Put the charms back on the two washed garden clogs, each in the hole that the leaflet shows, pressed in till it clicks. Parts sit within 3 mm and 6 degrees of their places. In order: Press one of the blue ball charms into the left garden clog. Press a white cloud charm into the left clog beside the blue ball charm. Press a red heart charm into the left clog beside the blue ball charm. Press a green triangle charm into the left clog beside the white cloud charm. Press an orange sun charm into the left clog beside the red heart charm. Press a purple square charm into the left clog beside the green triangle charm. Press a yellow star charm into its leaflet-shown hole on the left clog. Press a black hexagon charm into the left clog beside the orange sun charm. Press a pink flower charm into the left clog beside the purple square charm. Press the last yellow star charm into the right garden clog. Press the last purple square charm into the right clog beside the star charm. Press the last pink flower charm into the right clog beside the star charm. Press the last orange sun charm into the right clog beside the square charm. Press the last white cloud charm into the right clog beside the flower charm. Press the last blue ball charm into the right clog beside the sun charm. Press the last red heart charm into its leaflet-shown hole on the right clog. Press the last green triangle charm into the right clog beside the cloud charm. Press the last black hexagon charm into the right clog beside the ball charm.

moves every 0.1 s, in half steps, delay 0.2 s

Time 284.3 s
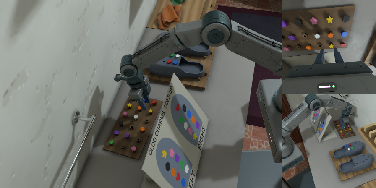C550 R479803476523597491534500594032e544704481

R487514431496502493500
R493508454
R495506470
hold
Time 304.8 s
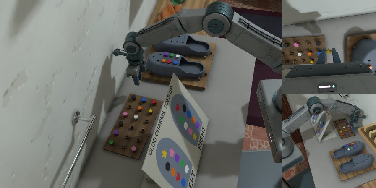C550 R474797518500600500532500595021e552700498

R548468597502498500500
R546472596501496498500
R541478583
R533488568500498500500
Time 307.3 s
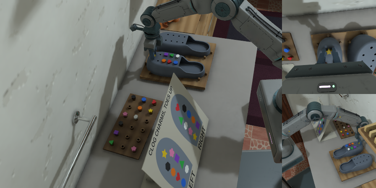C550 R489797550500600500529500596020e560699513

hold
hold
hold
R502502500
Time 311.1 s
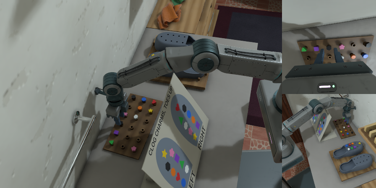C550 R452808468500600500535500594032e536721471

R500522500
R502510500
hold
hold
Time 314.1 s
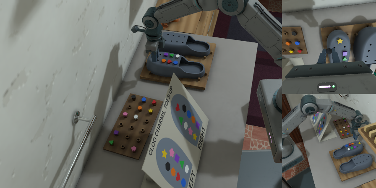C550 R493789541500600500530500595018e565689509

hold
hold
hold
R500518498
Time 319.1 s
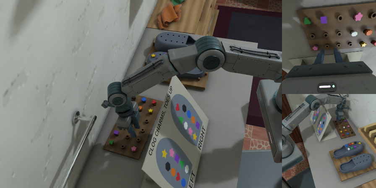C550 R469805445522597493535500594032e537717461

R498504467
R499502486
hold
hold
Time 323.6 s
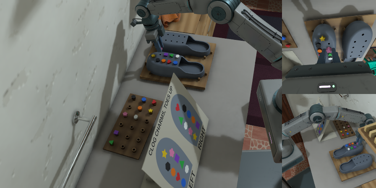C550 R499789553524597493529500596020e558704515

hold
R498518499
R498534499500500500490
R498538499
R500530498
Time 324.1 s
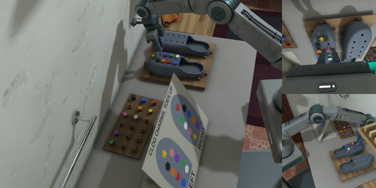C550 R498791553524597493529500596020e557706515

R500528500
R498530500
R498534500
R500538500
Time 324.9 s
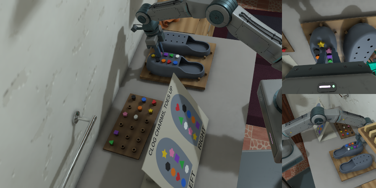C550 R498797553523597493529500596019e556709516

R500492500
R502490500
hold
R500496500
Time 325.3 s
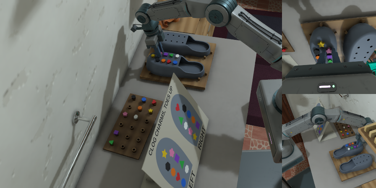C550 R498796553524597493529500596019e556708515

hold
hold
R502504500e504502507
R502508500500498500513
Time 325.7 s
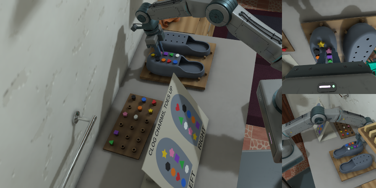C550 R498796553523597493529500596019e556707515

R502508500
hold
hold
R500498500
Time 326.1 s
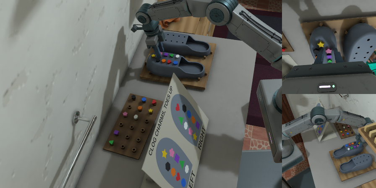C550 R498797553523597493529500596032e557708516

R502484500
R501470494
R493468465500502498500
R487480429
R481496406500502498500
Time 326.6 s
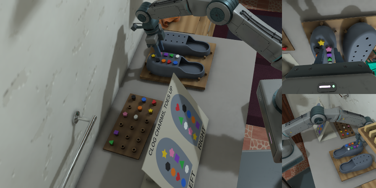C550 R498793552523597493529500596032e557705515

R481508398500502498500
R481518398498502499500
R479522398498502499500
R480524400500504498500
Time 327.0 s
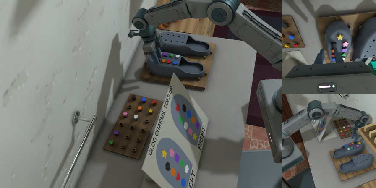C550 R495793532525597492530500595032e555700505

R480526402500504498500
R482528401
R482528401500502498500
R482530401500502498500
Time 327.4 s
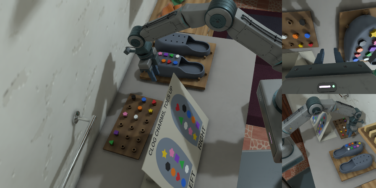C550 R491798511526596491533500595032e551700496

R481530404500504498500
R484524417
R488516433498502499500
R491510455
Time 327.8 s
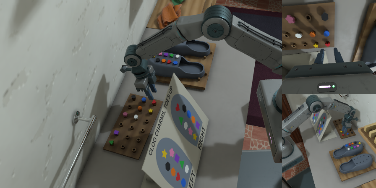C550 R487804491527596490535500594032e546702487

R495508472
R497504486
hold
R500500500
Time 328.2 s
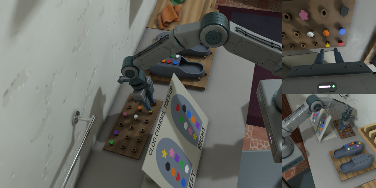C550 R485806482528596489535500594032e545704484

hold
R500502502
R500518500
R499536502
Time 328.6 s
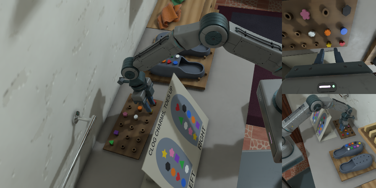C550 R485806482528596489535500594032e545704484

R498536500
R500522500
R500508500
hold
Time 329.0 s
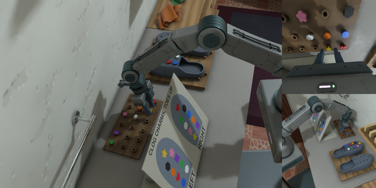C550 R485813482528595489535500594032e543708485

hold
R500500500500500500487
hold
hold
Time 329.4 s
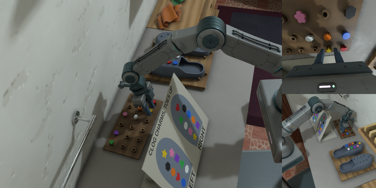C550 R485813482528596489535500594031e543708485

R500500500500500500497
R500496500
R500476500
R503456505
R517452535e524464521
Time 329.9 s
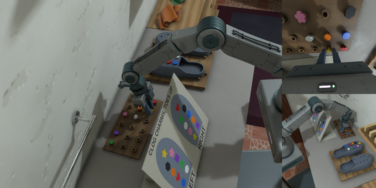C550 R485811482528595489535500594021e543707484

R533460566e530462538
R540462587500498500500e534462545
R543462593
R545464592500498500500
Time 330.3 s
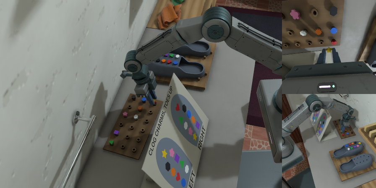C550 R490802494527596490534500594021e549699491

R546466596
R544468596502498500500
R544470596
R544472596500498498500
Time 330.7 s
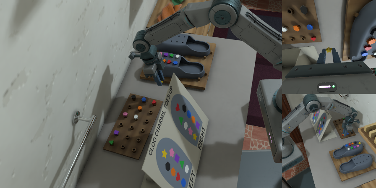C550 R500795514527596490533500594021e557693499

R546474598500498498500
R546478598500498500500
R546482596500498500500
R544486598500498500500
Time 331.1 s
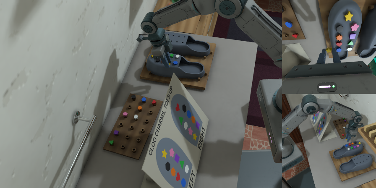C550 R509789534528596490532500595021e563690507

R545490600
R547494600502498500500
R546498596
R539502583500498500500
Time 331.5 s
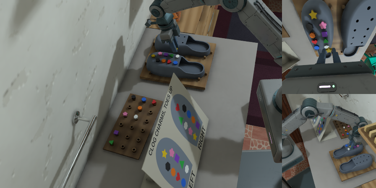C550 R519787555528596491531500595021e568691516

R531504567500498500500
R520506547
R511504528
R505502513
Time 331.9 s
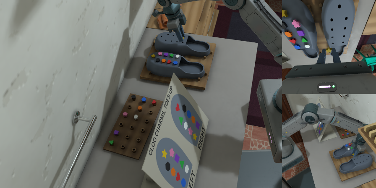C550 R525788570528596491530500596021e571695522

hold
hold
hold
hold
R500518500
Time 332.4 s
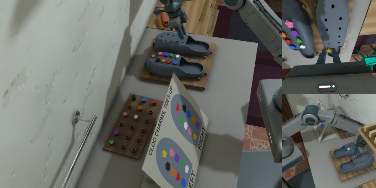C550 R526788571528596491530500596021e571696523

R500536498500500500490
R501540498500500500490
R500530500500500500490
R500528500
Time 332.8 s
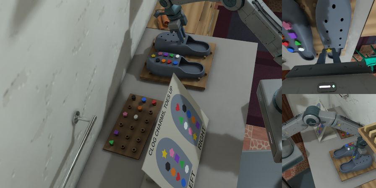C550 R526794571528596491529500596020e570698524

R500530500
R500530500
R500534500
R500536500
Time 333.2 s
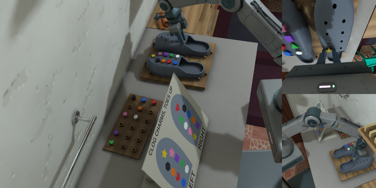C550 R526796571528596492530500596020e569700525

R500530500
R500512500e506502507
R500494500
R500490500
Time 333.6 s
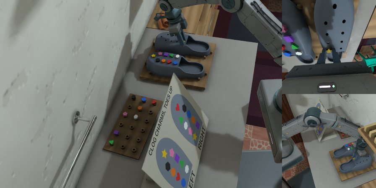C550 R526797571528596492529500596020e569700525

hold
hold
hold
R500502500
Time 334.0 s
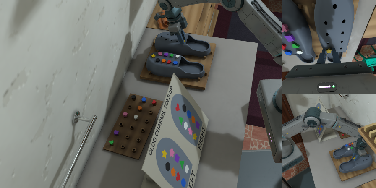C550 R526796571528595491530500596020e570699525

R500506500500500500512
hold
hold
hold
R500498500
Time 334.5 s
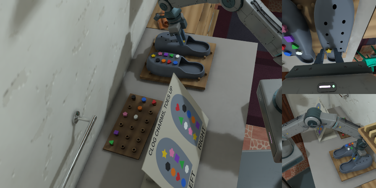C550 R526797571528595491530500596032e570700525

R500484500
R497468495
R477468464501500504500
R455482433504502507500
R439492412504502507500
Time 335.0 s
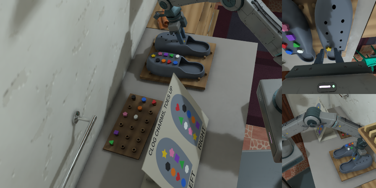C550 R525792571528596491530500595032e570697523

R436498406502502508500
R436502406502500510500
R437506408504500509500
R436506406504502509500
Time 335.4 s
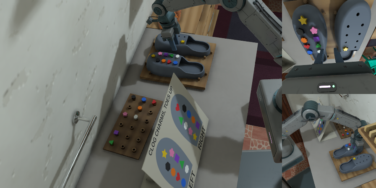C550 R513791552522597493531500595032e566692514

R436508406502502508500
R436510406502502508500
R436512406502500510500
R436514406502500510500
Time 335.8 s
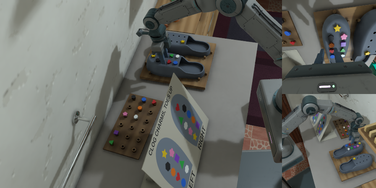C550 R500792533516599495532499595032e561691504

R436514406502502510500
R434514407502502510500
R434514407502502510500
R437514408502502510500
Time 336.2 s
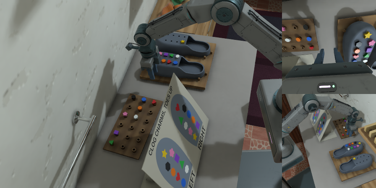C550 R486795513510599497533499595032e554693495

R437516408502500508500
R437516408502500508500
R434518407504502509500
R437518408504502509500
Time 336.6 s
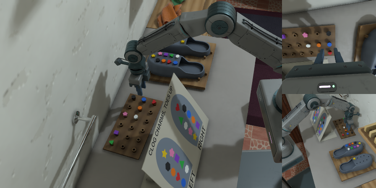C550 R473798493504600499533500594032e547699484

R437518408502502510500
R435520409502502510500
R437520410502500510500
R446520422502500510500
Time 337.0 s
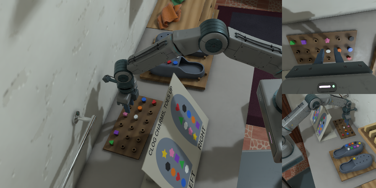C550 R459802474497600502535499594032e541709472

R459516440502502510500
R472512461
R482508476
R491504488
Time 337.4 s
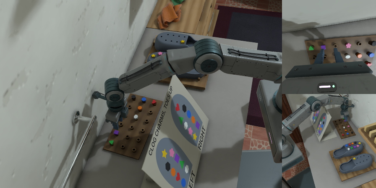C550 R449806458491600504535500593032e537719463

hold
hold
hold
hold
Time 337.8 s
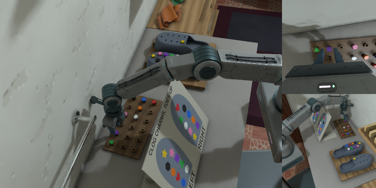C550 R447807456491600504535500594032e536721462

hold
R500518500
R500536500
R500538500
R498522500
